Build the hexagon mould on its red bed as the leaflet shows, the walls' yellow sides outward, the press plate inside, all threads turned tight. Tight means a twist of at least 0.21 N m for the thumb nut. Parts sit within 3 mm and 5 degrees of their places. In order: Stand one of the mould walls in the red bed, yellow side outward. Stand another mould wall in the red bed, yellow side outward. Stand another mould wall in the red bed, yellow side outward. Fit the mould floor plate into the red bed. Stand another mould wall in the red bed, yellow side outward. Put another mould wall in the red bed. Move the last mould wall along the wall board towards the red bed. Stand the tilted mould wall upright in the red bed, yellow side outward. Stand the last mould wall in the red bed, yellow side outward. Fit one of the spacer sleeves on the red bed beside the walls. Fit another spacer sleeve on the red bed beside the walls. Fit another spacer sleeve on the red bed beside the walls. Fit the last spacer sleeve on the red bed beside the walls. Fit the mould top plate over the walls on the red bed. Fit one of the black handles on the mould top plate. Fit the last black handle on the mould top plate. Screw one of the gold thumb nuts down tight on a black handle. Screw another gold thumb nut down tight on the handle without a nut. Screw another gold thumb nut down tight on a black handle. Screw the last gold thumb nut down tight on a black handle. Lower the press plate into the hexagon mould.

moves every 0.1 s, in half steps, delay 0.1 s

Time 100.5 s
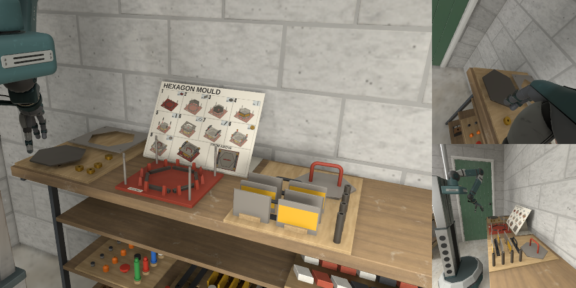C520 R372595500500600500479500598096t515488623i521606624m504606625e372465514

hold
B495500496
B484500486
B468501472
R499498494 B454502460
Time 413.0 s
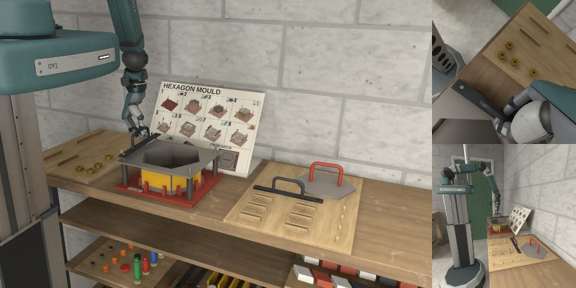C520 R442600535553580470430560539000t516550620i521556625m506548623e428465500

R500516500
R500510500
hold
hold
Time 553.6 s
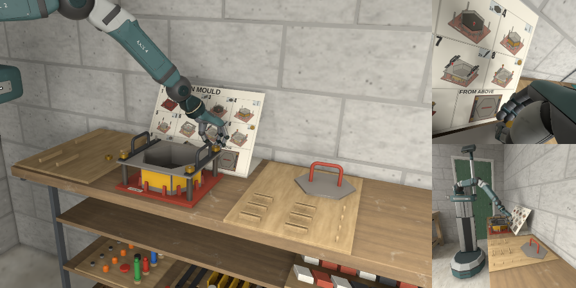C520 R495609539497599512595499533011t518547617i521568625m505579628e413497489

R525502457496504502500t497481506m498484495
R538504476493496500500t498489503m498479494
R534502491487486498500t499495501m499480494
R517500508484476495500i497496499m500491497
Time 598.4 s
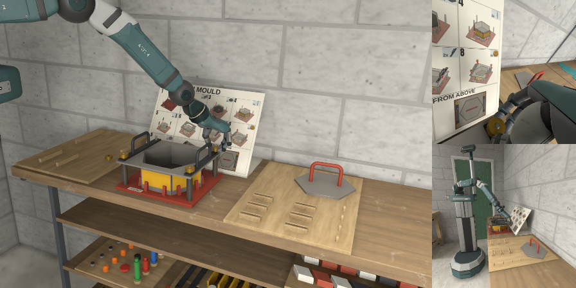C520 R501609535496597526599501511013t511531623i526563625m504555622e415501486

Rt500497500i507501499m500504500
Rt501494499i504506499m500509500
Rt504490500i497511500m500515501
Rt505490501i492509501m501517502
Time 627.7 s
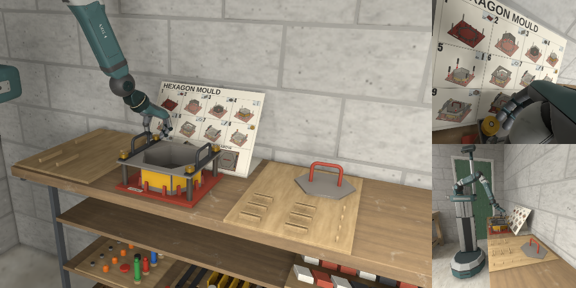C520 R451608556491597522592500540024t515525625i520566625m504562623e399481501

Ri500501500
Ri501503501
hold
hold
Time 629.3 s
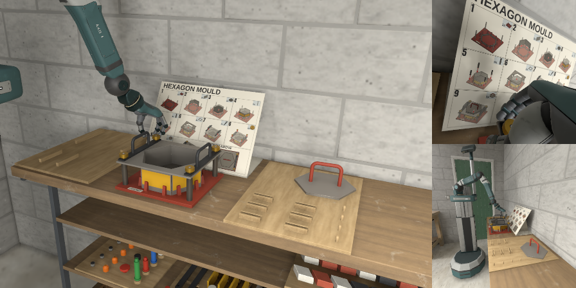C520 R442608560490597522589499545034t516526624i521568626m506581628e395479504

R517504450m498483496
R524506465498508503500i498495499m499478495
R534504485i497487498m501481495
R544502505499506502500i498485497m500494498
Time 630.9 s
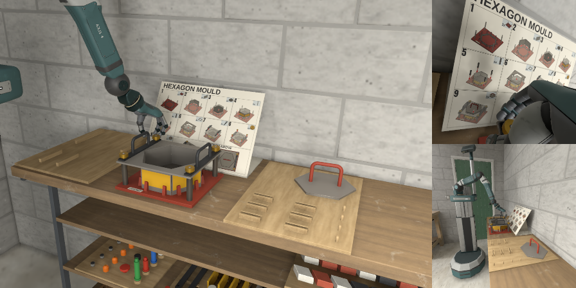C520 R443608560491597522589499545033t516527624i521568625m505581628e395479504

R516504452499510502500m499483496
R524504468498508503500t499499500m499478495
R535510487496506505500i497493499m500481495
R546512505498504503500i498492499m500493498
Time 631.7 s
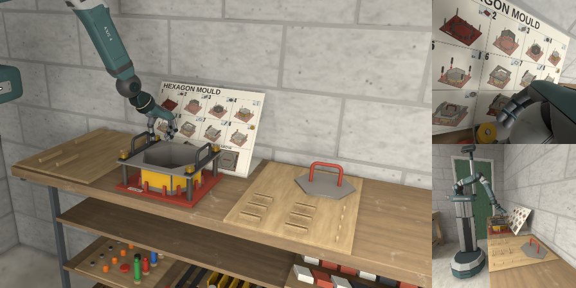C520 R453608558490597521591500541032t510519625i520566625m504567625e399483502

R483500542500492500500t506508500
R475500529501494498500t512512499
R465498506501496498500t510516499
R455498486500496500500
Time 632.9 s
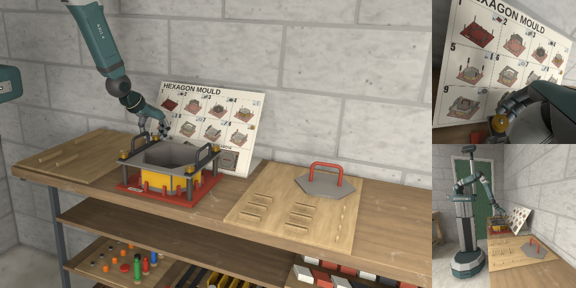C520 R447608556491597522591499542030t516525624i523575627m504565624e397480502

R536500499i497489497m500497499
R516500505500502500500i499498500m500506502
Rt498500500i501502501m500508503
Rm500506502
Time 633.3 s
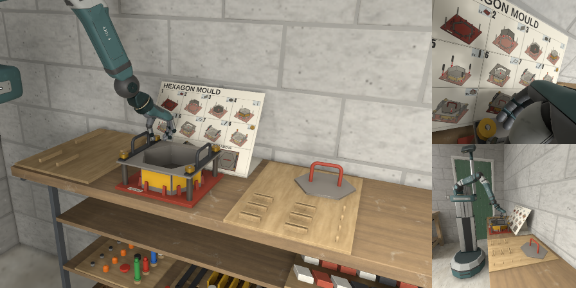C520 R452609556491597522592500540026t515525624i520566625m504565624e399482501

R503498500
R508500506
R514500515
R503500532500496500500t501501500
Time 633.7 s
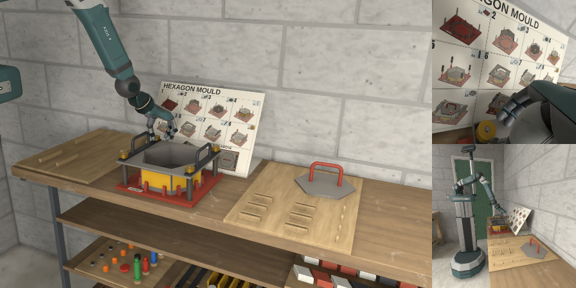C520 R453609557491597522592500540031t513522624i521568625m504568625e399482502

R489500544500492500500
R479500541500492500500t508507500
R471502531501494498500t516509501
R460500513503496500500t523511502
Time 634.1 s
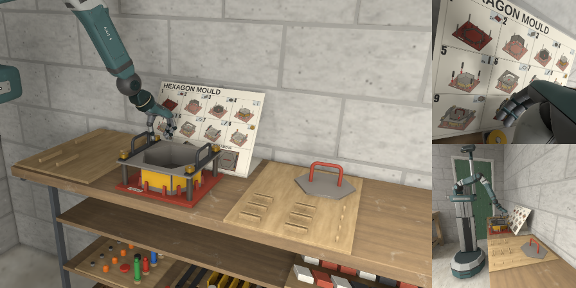C520 R449609563489597520589500545036t504517624i521568625m504568625e397483505

R455500496503498500500t519514499
R461500475t503503499
R478500466t497498500
R498500456499506502500t494496501
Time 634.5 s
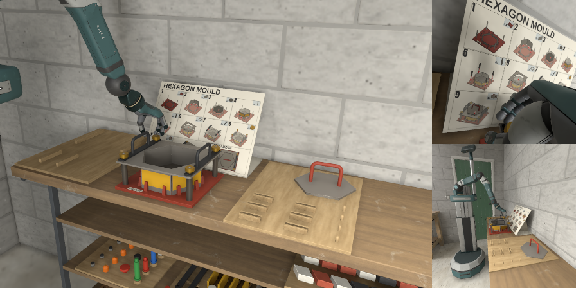C520 R442608561490597522589499546029t519528624i521568625m505576627e395480505

R514502445499508502500m499491498
R531502456494504501500m498486497
R542502474491498498500m495481495
R537502491488488496500m497478494
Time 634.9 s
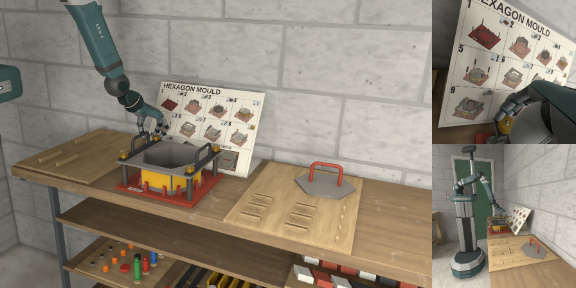C520 R444608559491598519588499547029t515525625i523561624m506578628e396480504

R528502499485482494500i498508502m498480494
R522502497483478492500i499514503m499482494
R518502493484476491500i499519505m500485494
R514502491486476489500i499523505
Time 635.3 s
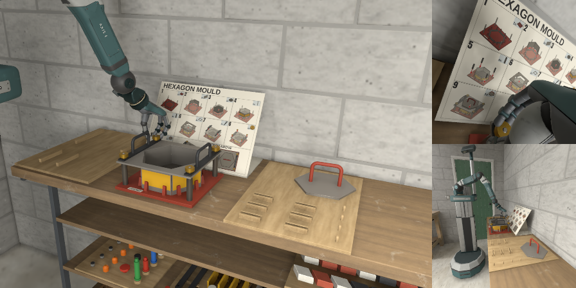C520 R446608560495600507580500560021t515526625i522554621m503568626e396481504

R514502491486476489500i498526505
R513504492487476488500i498528505
R509504494487476488500i497519502
R497500498488474486500i500495500m501495498
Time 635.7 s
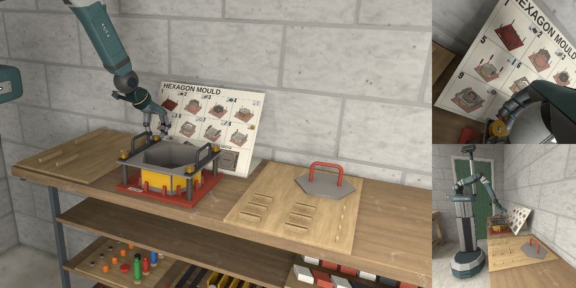C520 R449609559503600497568500573031t515525625i520581627m504560622e396481504

R492498501488474486500t500507499i501501499m501498500
R494498501492482491500t502522493i501496498m501498500
Rt500499500i501491499m500507502
Rt500496500m500507502
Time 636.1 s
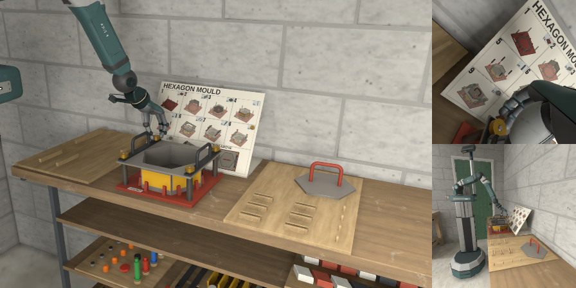C520 R448609558510599492558500581025t515530624i521575625m504564624e395481505

Rt500494501m500506502
R502500501
R502500497t500499500m501500500
R504500495t500501500m500499500
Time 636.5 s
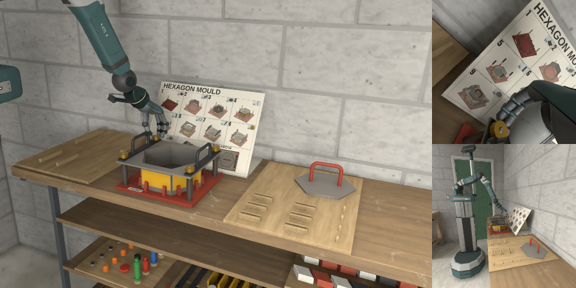C520 R448609559510599492558500581030t515524625i521568626m504570626e395481505

R502500497
R501500498
R501500498500500500500
hold
hold
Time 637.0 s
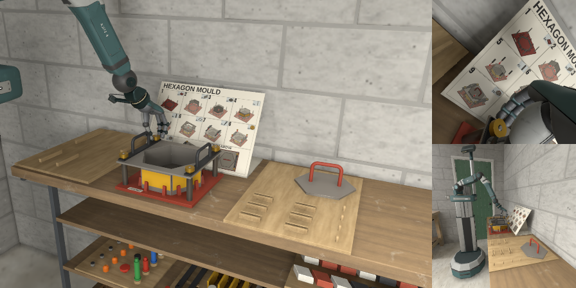C520 R448609559511599492558500581028t515525624i521568626m504569626e396481505

R499500502
R499500504
R499500504
hold
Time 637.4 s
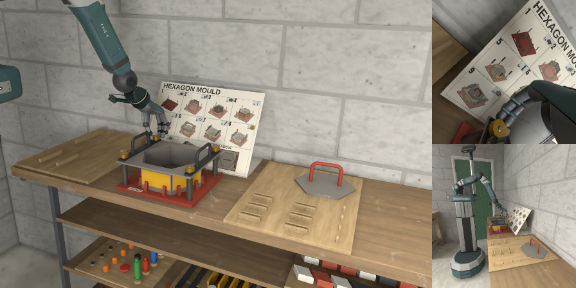C520 R448609559510599492558500581028t515525625i521568626m504569626e395481505

hold
hold
hold
R499500502
R498500503t501500500
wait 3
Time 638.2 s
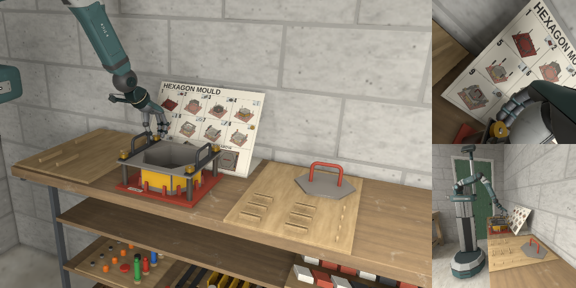C520 R448609560510599492558500581029t515524625i521568626m504569626e395481505

Rt500501500i500494500m500494500
hold
Ri500494500m500494500
Ri500494500m500494500
Ri500499500m500494500
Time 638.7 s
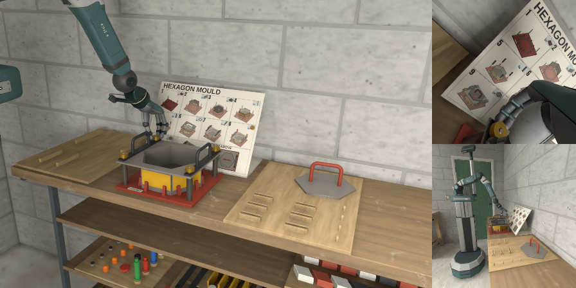C520 R448609560510599493558500581022t515524625i521561626m504561626e395481505

R498500499500500500500t500510498i500494498m500497498
Rt502525492i499486494m501494496
Rt504536486i499478490m501489494
R500500497505508504500
R502498497512522511500t503535485i497476489m500487494
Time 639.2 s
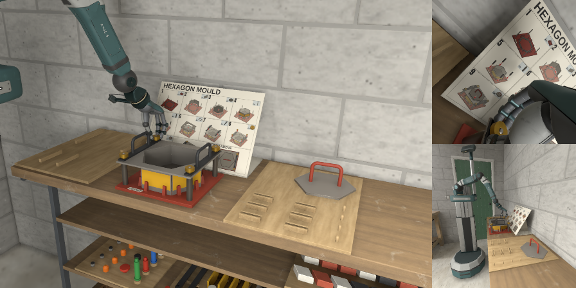C520 R447609560509599493560500580014t518530624i525556624m504562626e395481505

R505498496516532515500t501534484i495481491m501484492
R508498496520536517500t501534484i495481491m501481491
R510498490520538517500t502535484i498479490m502483493
R513498480518538519500t499525487i502480490m502483493
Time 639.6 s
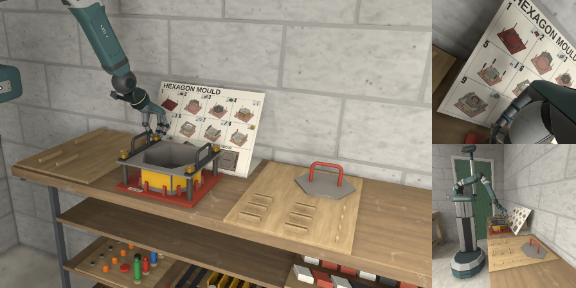C520 R447609562498600505576498564000t522547618i518553623m503560625e396482505

R508498476515530516500t497519490i502480490m502485494
R503500480508518509500t495518490i500478489m500485493
Rt495517491m499484493
R498502483t495518490i499478489m499484493
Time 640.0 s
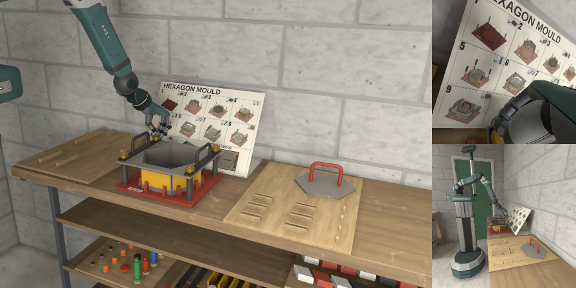C520 R449608561493599513585499553000t525550618i520552623m505558625e397482504

Ri499478489m500484493
Rt496514492i499481491m501487494
R495502484t493499500i500496497m501498497
R495502484494492498500t490481505i500512500m500509499
R492502487487480490500t489473506i500517501m500513500
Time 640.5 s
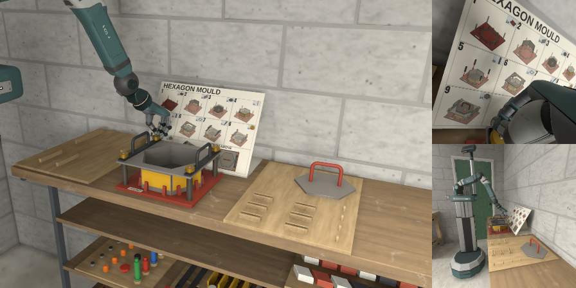C520 R449608561493599513585499553000t526550618i521554624m504559625e397482504

R494502491481468486500t487469507i500518502m500512501
R493506492479464484500t486466506i500509501m501506500
R493510492479464484500t484465506
R491510488479464484500t482462505i500499500
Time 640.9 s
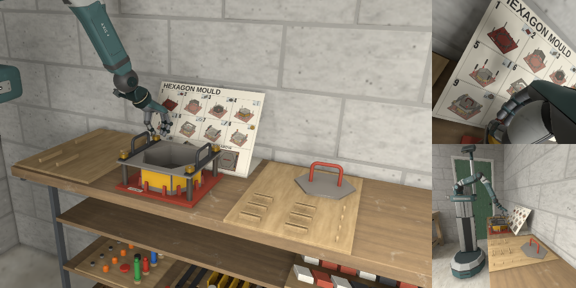C520 R448607562502600501571498570014t526542619i521571625m504571625e395481505

R491512486482470487500t480459504
Rt478458503
Rt476456503
R497514478t475456502
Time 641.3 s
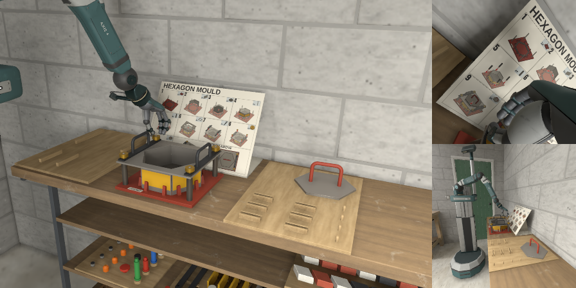C520 R448607563511599494559498581017t525538619i521570625m505571625e395481505

Rt473455501
Rt472455500
Rt476461502i500496500m500498501
Rt487477504i500495500m500496500
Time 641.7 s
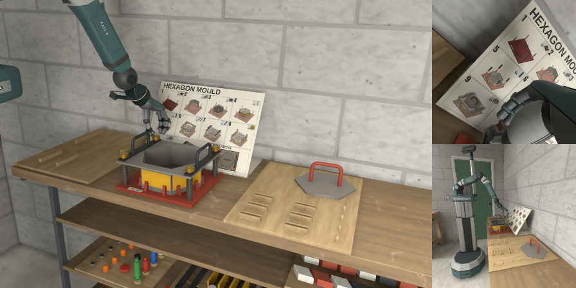C520 R448607563511599494559498581019t524536620i521570625m505571625e395481505

Rt490482504i500495500m500496500
R499516474502510507500t490485504i500495500m500495500
R502514481510524513500t489486506i500495500m500495500
R502512484515532516500t488486506i500495500m500495500
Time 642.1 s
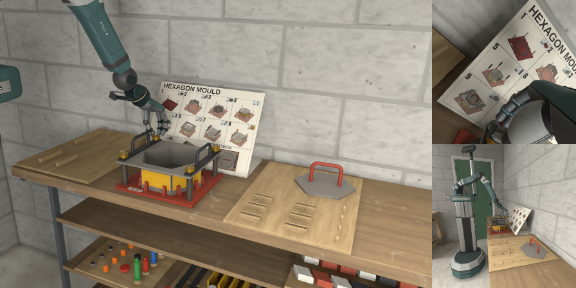C520 R448607561508600496563498577007t527543618i521564626m505565625e395481505

R503512482517536518500t488488506i500494500m500495500
R505512484518536519500t488489506i500494500m499495500
R504512485517536518500t488490505i500494500m499498500
R504514485510524513500t488492504i500494499m500500499
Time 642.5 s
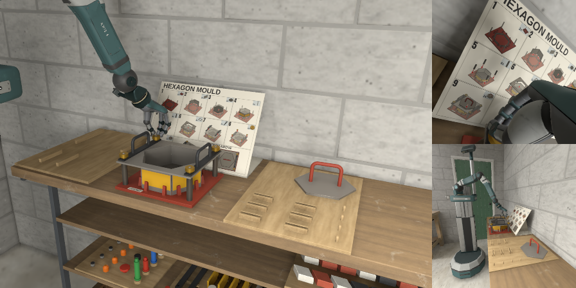C520 R448607561496599509581498559002t527543621i521557626m504561626e396481504

R501514486504512508500t489495503i500499499
hold
Rt489497502
Rt490490503i500505500m500501500
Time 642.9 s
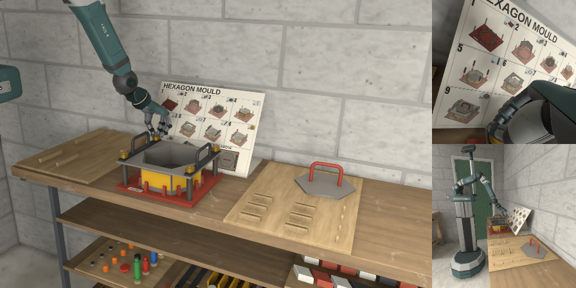C520 R448607560492599514585499552003t526542622i521557626m504563625e396481504

Rt487477502i500516499m500509500
R500512490497498500500t485473502i499517499m500510500
R499512492492488494500t483470502i500510500m500507500
R494512491484474488500t481470502i500501501m500501500
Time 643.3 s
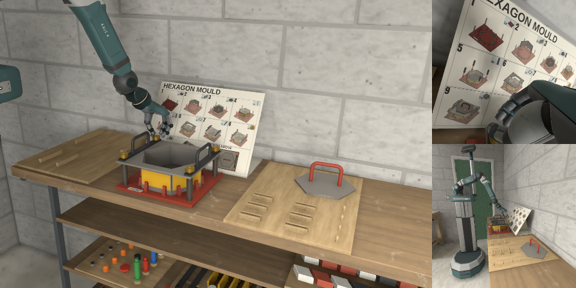C520 R448608560492599513585500553026t521530623i521572625m504571625e397481504

R497502500480464483500t493491500
R496500505480462483500t503506500
R495500506482464481500t506511501
R496500505483464482500
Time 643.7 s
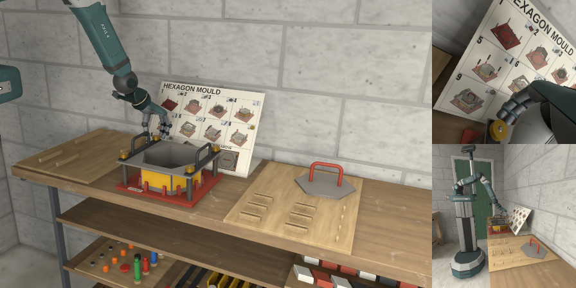C520 R448609559503600499570499572040t511516624i521571626m504571625e396481505

R498500503487474488500t503505500
hold
R498500499
hold
